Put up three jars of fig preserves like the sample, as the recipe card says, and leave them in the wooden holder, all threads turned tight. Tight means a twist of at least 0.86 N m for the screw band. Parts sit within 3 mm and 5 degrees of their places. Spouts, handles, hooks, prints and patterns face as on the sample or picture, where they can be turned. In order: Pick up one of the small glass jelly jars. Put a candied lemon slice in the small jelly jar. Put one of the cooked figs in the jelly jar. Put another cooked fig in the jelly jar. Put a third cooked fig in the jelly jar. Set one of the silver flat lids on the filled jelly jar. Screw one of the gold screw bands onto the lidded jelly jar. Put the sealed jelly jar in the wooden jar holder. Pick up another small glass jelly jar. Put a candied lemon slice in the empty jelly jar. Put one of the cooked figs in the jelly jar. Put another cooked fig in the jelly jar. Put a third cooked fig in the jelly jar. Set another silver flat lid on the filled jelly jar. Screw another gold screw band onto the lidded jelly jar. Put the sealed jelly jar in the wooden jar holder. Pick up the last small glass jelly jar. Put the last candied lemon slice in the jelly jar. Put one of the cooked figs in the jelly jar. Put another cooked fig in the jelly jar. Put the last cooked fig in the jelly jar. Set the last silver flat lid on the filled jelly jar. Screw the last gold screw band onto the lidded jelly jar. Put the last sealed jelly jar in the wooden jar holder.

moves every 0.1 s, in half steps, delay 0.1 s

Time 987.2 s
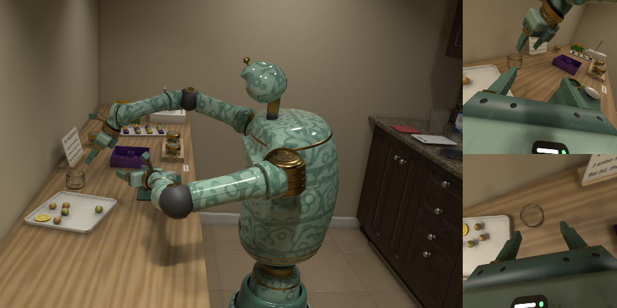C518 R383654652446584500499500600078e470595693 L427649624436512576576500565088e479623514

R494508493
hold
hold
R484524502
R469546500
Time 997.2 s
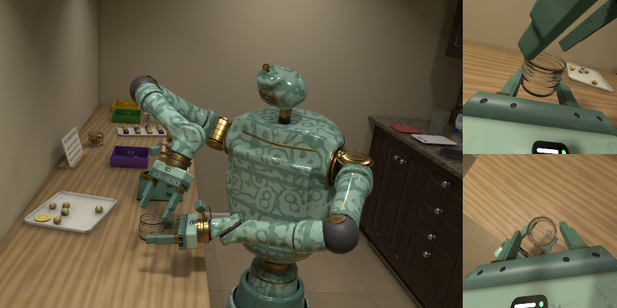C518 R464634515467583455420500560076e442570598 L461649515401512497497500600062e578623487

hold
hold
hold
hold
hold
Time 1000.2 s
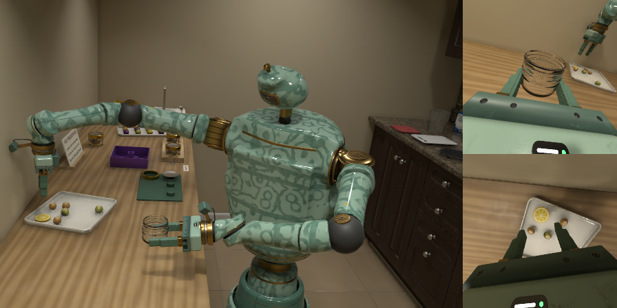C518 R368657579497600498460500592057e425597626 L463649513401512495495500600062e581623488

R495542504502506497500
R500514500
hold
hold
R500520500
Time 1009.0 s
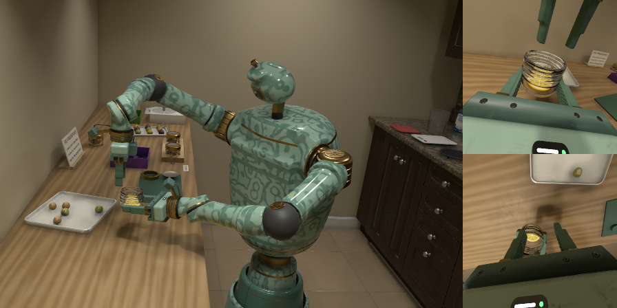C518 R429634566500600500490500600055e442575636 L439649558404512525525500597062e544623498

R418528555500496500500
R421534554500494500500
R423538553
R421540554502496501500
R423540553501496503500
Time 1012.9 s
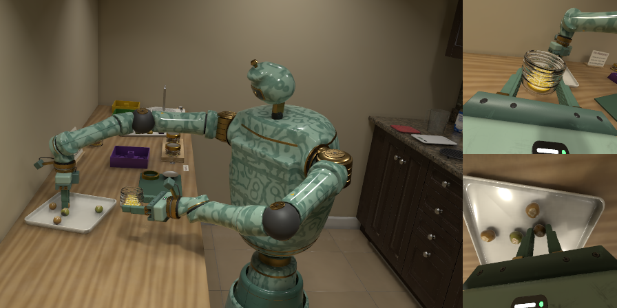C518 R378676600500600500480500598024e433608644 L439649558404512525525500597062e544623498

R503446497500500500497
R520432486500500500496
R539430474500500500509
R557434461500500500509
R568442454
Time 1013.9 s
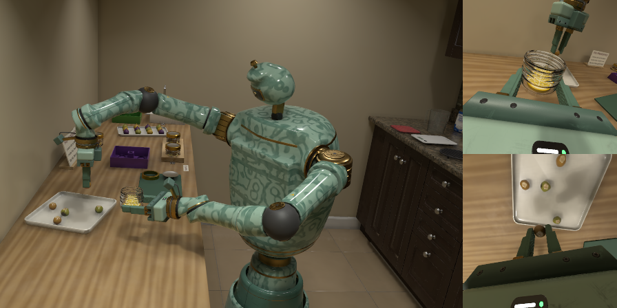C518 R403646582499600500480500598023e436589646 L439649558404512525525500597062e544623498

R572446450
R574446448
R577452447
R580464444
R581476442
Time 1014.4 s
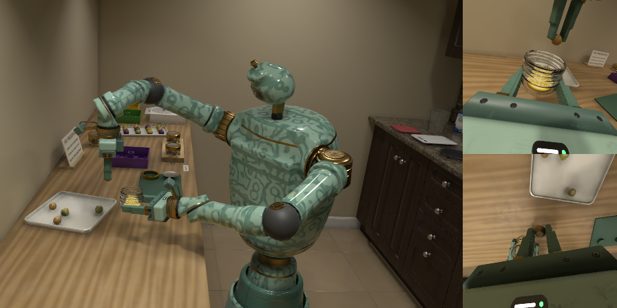C518 R423633567500600500480500598023e440579638 L439649558404512525525500597062e544623498

R577488445
R571502451
R547524470
R519538488
R503528499
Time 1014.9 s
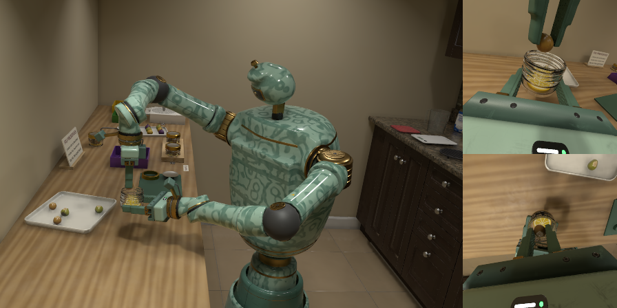C518 R440634555500600501480499598023e445575627 L439649558404512525525500597062e544623498

R499508502498500499510
hold
hold
hold
hold
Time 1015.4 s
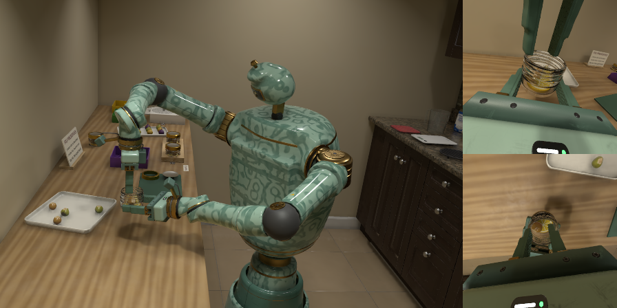C518 R440636555500600500480500598033e444577627 L439649558404512525525500597062e544623498

hold
R480488508499490502500
R453480517499480504500
R433486525499470504500
R422498527499464504500
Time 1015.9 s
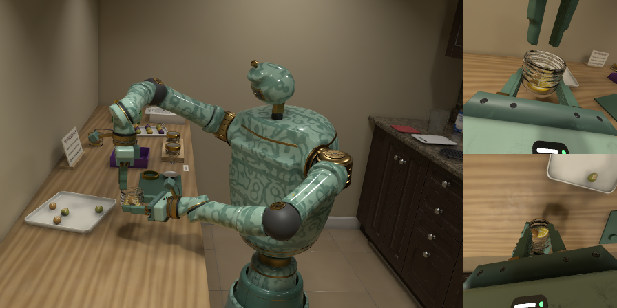C518 R433634558499600499470501595033e443577629 L439649558404512525525500597062e544623497

R418512527498464506500
R419524528498464506500e482532521
R425532526496462505500
R427540524496462505500
R427548524496462505500
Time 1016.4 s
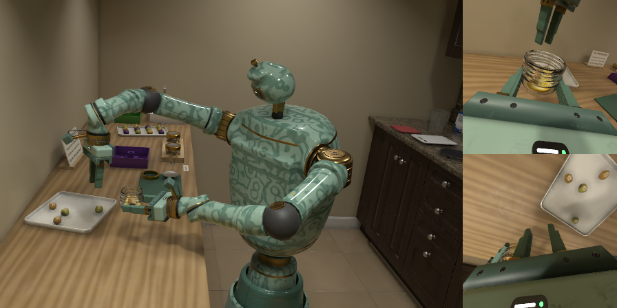C518 R411640565496600495438501579033e438586635 L439649558404512525525500597062e544623498

R427548524496462505500
R429546525496464505500
R432548524496462505500 L502498501
R435552521496462505500
R437554520496464505500
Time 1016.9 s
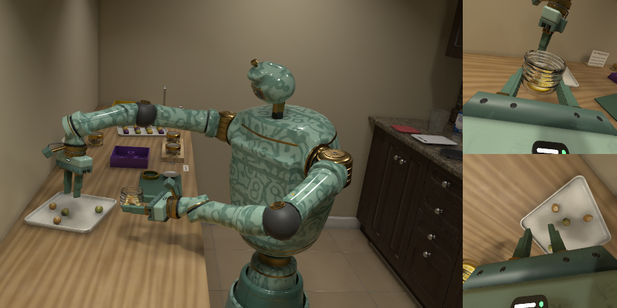C518 R391653571495599490415501552033e435599637 L439649558404512525525500597062e544623498

R449552518494468504500
R462548512495472502500
R481528506497484501500
hold
hold
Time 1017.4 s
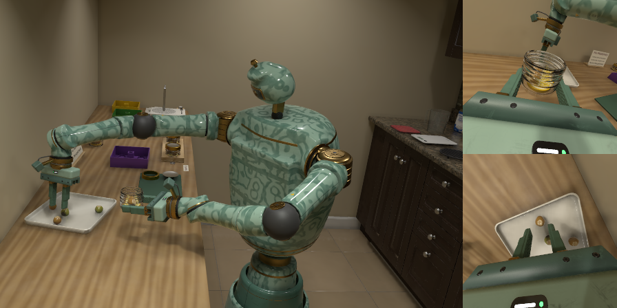C518 R381665575496599486405501531033e436609632 L439649558404512525525500597062e544623498

hold
hold
hold
R501498498
R501496498
hold
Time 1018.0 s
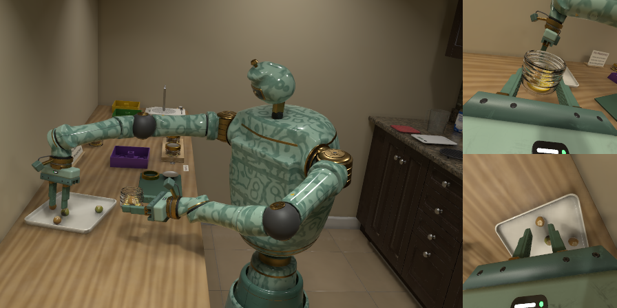C518 R381664574496599486405500531033e436609632 L439649558404512525525500597062e544623498

hold
hold
R501520498
R499540496
R498544495
R498534495
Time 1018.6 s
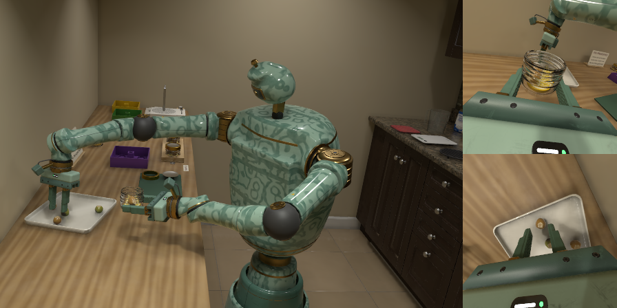C518 R380669574496599486405500531033e436611631 L439649558404512525525500597062e544623498

R501528496
R501522498
R500514500
hold
hold
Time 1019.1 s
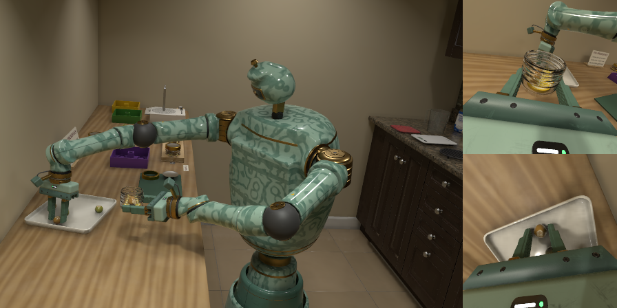C518 R380676573496599486405500531033e437615627 L439649558404512525525500597062e544623498

R502498501499500502497
hold
R500498500500500500497
hold
R502498501500500500497
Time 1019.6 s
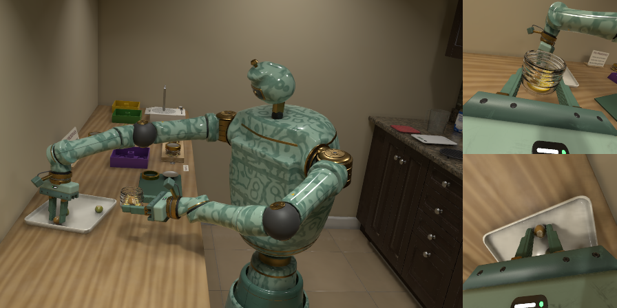C518 R380676573495599486405500531027e437615628 L439649558404512525525500597062e544623498

hold
hold
R502498501500500500497
hold
hold
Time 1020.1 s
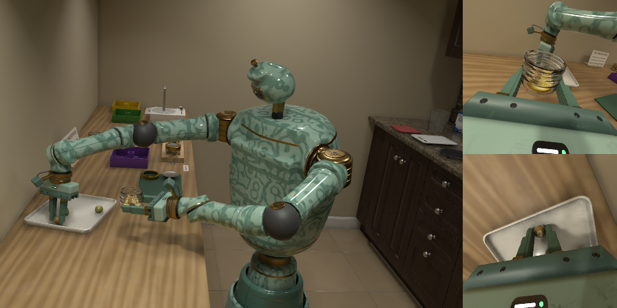C518 R380676573495599486405500531024e437615628 L439649558404512525525500597062e544623498

R500498500
hold
R502484501
R504458506
R518436504e487460536
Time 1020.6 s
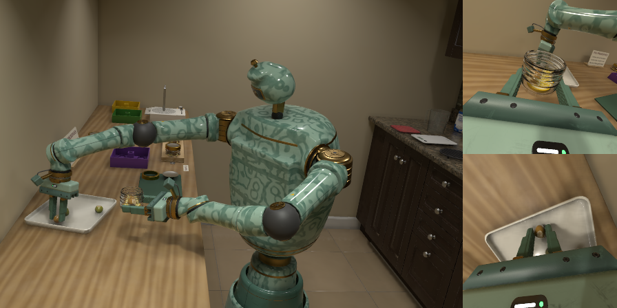C518 R380674573495599486405500531023e437615628 L439649558404512525525500597062e544623498

R539428497e485452546
R560426488
R575430481
R582434479
R585434478
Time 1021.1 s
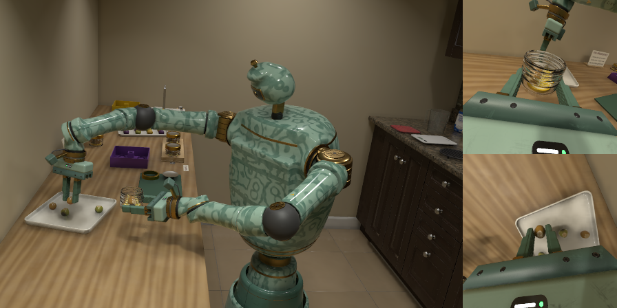C518 R394655570495599486405499531023e434603639 L439649558404512525525500597062e544623498

R585432476
R585434476
R587436477
R587438477
R592446476e512452490
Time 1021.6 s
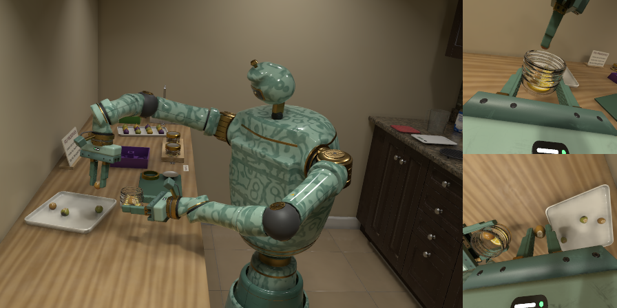C518 R417638564495599486405500531023e435592642 L439649558404512525525500597062e544623498

R599458474e516456485
R601474473e516462478
R597492474e514476473
R576510479
R540532489
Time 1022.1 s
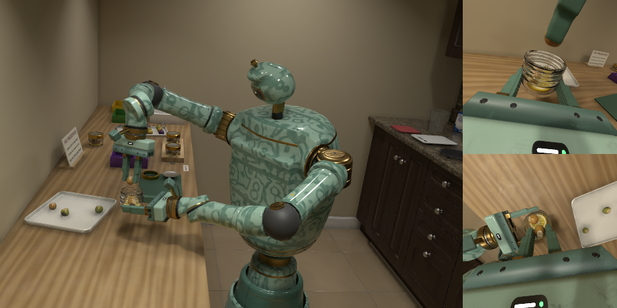C518 R442631557495599486405500531023e439581637 L439649558404512525525500597062e544623498

R514534497
R504518499
R502502501498500499510
hold
hold
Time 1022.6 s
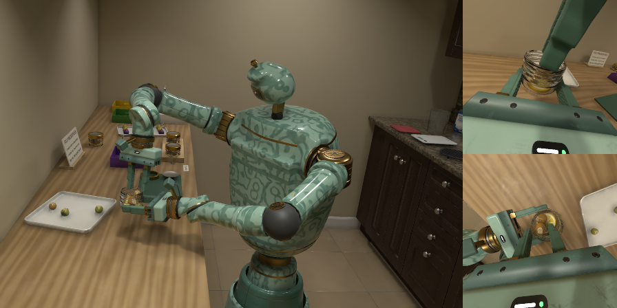C518 R446636556495599485405500531033e439584636 L439649558404512525525500597062e544623498

hold
hold
hold
hold
hold
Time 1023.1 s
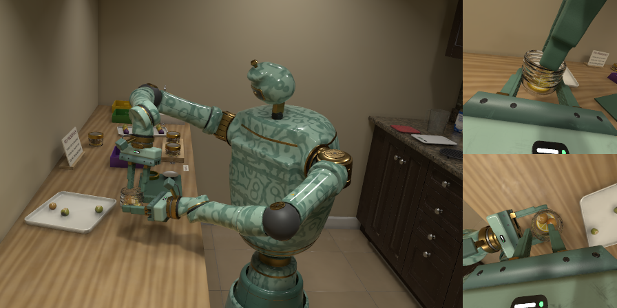C518 R446636556496599485405500531033e439584636 L439649558404512525525500597062e544623498

R501500503
hold
hold
hold
R479488511500508500500
R455480524500518500500
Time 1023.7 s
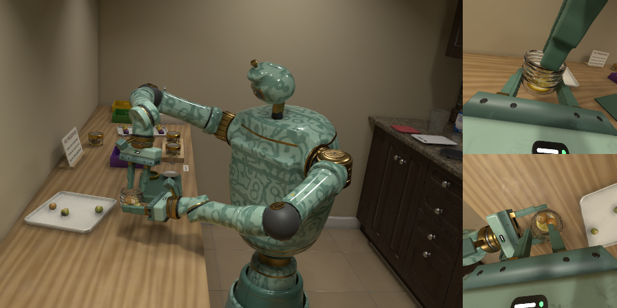C518 R446636557496599485405500531033e439584636 L439649558404512525525500597062e544623498

R436486536500526500500
R420496543502532501500
R413504545502534501500
R414510548499536502500
R417516546499536502500
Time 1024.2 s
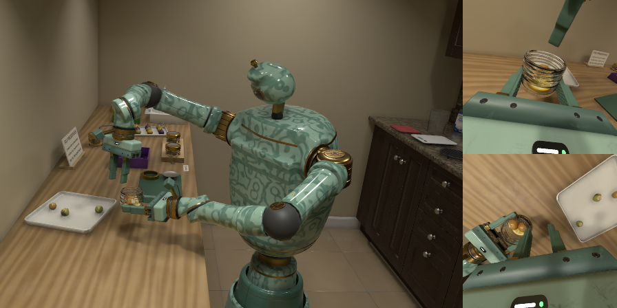C518 R427634566492599488416500554033e437584644 L439649558404512525525500597062e544623498

R417518546500534500500
R418522544500534500500
R417522546499534502500
R417520546501534503500
R417520546502534501500
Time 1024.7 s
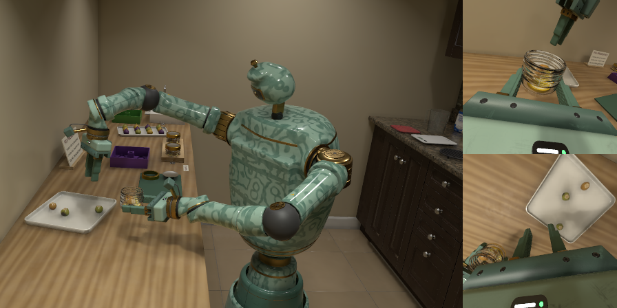C518 R404640578489599490438501578033e435588651 L439649558404512525525500597062e544623498

R418522544500534500500
R418522543499534502500
R424528540499534502500
R431538537499536502500
R444552531501534503500e498524476
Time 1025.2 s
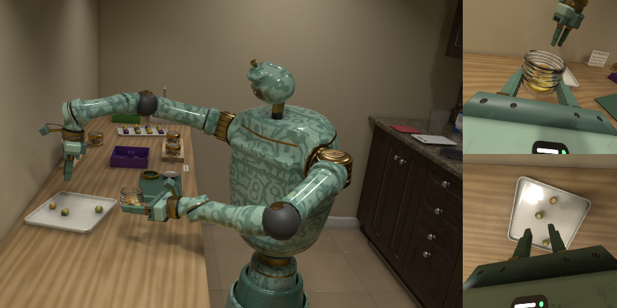C518 R381647590487599495466501594033e434594649 L439649558404512525525500597062e544623498

R457564525501532503500e497528473
R470566517499530502500
R481560510499524502500
R490536505499514502500
hold
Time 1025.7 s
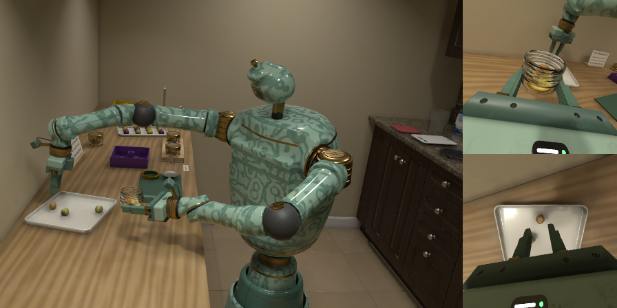C518 R370663597485599499495500600033e434602643 L439649558404512525525500597062e544623498

hold
hold
R497520501
R496540501
R496542501
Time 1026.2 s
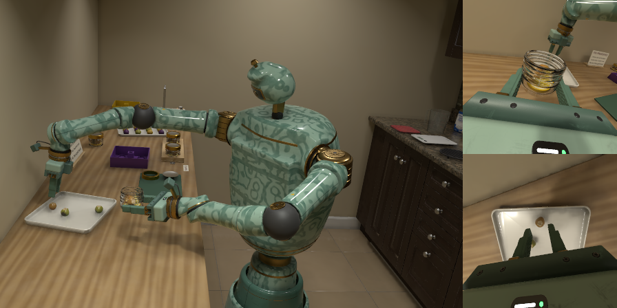C518 R369666597485599499497500600033e434604642 L439649558404512525525500597062e544623498

R496532501
R497528501
R497524501
R498514499
hold
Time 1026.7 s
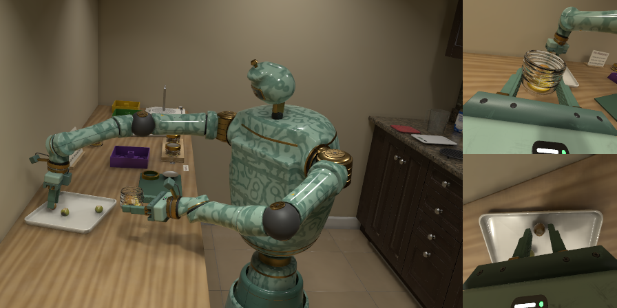C518 R368676597485599499497500600033e434610639 L439649558404512525525500597062e544623498

hold
R502496501500500500497
R502498501500500500496
hold
R502498501500500500497
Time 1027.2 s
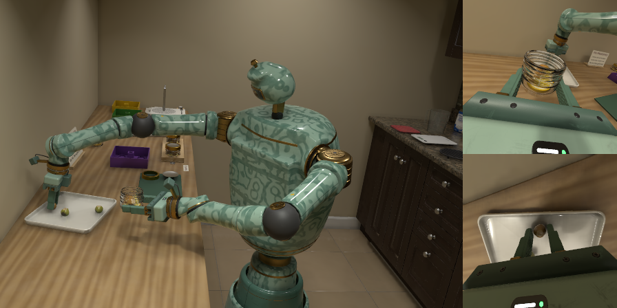C518 R368676597485599499497500600029e434610639 L439649558404512525525500597062e544623498

hold
R500498500500500500497
hold
hold
hold
